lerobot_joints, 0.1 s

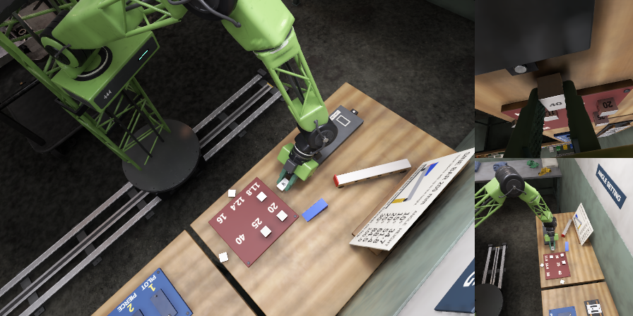R joints -7 59 97 -45 47 149, 860 -23 13, -14 -55 -83, 97 -24 -1, 23. Torso joints 785. Base. Camera 1021 -315 931, -34 30 -89, 84 53 -14
{"j1.pos": -7.4, "j2.pos": 59.3, "j3.pos": 97.4, "j4.pos": -45.2, "j5.pos": 47.4, "j6.pos": 149.4, "grip.pos": 22, "t1.pos": 784.6, "forward.pos": 0.0, "left.pos": 0.0, "turn_left.pos": 0.0}

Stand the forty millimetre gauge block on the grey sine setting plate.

{"j1.pos": -8.2, "j2.pos": 58.7, "j3.pos": 98.2, "j4.pos": -47.9, "j5.pos": 47.8, "j6.pos": 144.7, "grip.pos": 11, "t1.pos": 784.7, "forward.pos": 0.0, "left.pos": -0.1, "turn_left.pos": 0.0}
